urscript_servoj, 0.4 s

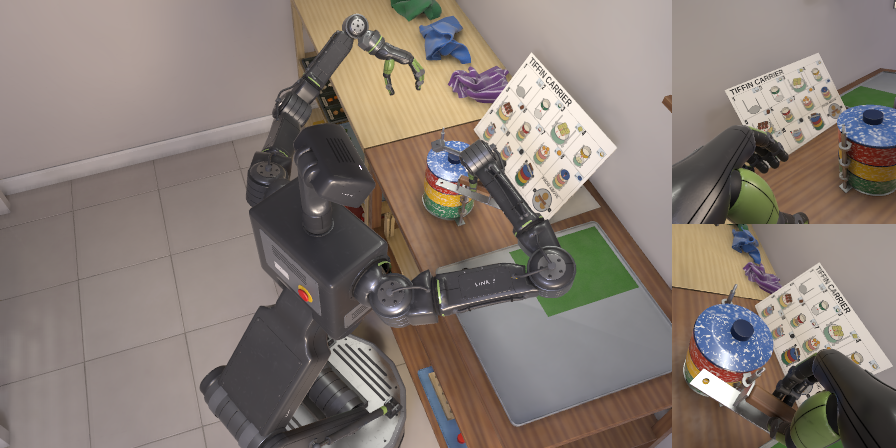R joints 109 42 -85 115 80 -79 58, 461 -96 1066, -1 0 -100, 95 31 -1, 13, tips 15 30 124, 23 58 125, 6 58 125, -10 42 56, -22 42 51. L joints 76 41 -33 58 97 -90 -20, 587 279 1069, -14 -44 -89, -77 62 -18, 60, tips 15 -9 125, 21 -85 125, 4 -84 125, -12 -85 122, -27 -87 109. Torso joints 368. Base. Camera -470 -662 2286, 38 47 -80, 74 -67 -4
servoj([1.8989, 0.7334, -1.4845, 2.0125, 1.3902, -1.3868, 1.0082]) # right
rq_move(220) # right
set_thumb([0.015, 0.030, 0.124]) # right
set_index([0.023, 0.058, 0.125]) # right
set_middle([0.006, 0.058, 0.125]) # right
set_ring([-0.010, 0.042, 0.056]) # right
set_little([-0.022, 0.042, 0.051]) # right
servoj([1.3189, 0.7228, -0.5836, 1.0066, 1.6966, -1.5739, -0.3407]) # left
rq_move(95) # left
set_thumb([0.015, -0.009, 0.125]) # left
set_index([0.021, -0.085, 0.125]) # left
set_middle([0.004, -0.084, 0.125]) # left
set_ring([-0.012, -0.085, 0.122]) # left
set_little([-0.027, -0.087, 0.109]) # left
set_torso([0.368])
set_base([0.000, 0.000, 0.0000])

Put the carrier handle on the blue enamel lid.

servoj([1.9984, 0.4381, -1.4950, 1.7869, 1.3830, -1.5934, 1.3223]) # right
rq_move(255) # right
set_thumb([0.016, 0.045, 0.119]) # right
set_index([0.022, 0.050, 0.123]) # right
set_middle([0.005, 0.050, 0.121]) # right
set_ring([-0.010, 0.042, 0.057]) # right
set_little([-0.021, 0.042, 0.051]) # right
servoj([1.3182, 0.7235, -0.5831, 1.0077, 1.6971, -1.5739, -0.3402]) # left
set_thumb([0.015, -0.009, 0.124]) # left
set_middle([0.004, -0.085, 0.125]) # left
set_ring([-0.012, -0.086, 0.122]) # left
set_little([-0.027, -0.086, 0.109]) # left
set_base([0.000, 0.000, -0.0003])
